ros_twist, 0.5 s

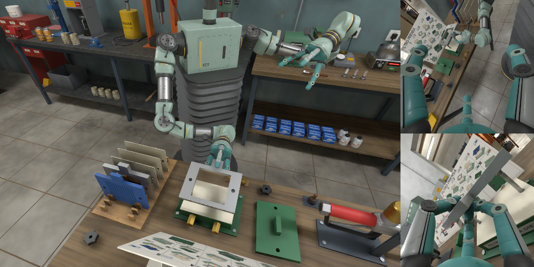R 596 -170 149, 84 -53 11, 4 -13 -99, 10, tips 0 -20 146, 4 8 141, -7 8 141. L 435 220 403, 14 -78 -61, -98 -18 0, 142, tips 0 82 147, 71 -41 147, -71 -41 147. Base. Camera 1038 -381 747, -72 24 -66, 32 95 0

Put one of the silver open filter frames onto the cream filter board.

right_twist: {linear: {x: -0.005, y: 0.005, z: -0.099}, angular: {x: 0.25, y: 0.39, z: -0.06}}
right_gripper: {position: 0.000}
right_thumb: {thumb_x: 0.000, thumb_y: 0.000, thumb_z: 0.000}
right_index: {index_x: -0.011, index_y: 0.006, index_z: -0.007}
right_middle: {middle_x: 0.002, middle_y: -0.001, middle_z: -0.001}
left_twist: {linear: {x: 0.000, y: 0.000, z: 0.000}, angular: {x: 0.00, y: 0.00, z: 0.00}}
left_gripper: {position: 0.142}
left_thumb: {thumb_x: 0.000, thumb_y: 0.000, thumb_z: 0.000}
left_index: {index_x: 0.000, index_y: 0.000, index_z: 0.000}
left_middle: {middle_x: 0.000, middle_y: 0.000, middle_z: 0.000}
cmd_vel: {linear: {x: 0.000, y: 0.000}, angular: {z: 0.000}}
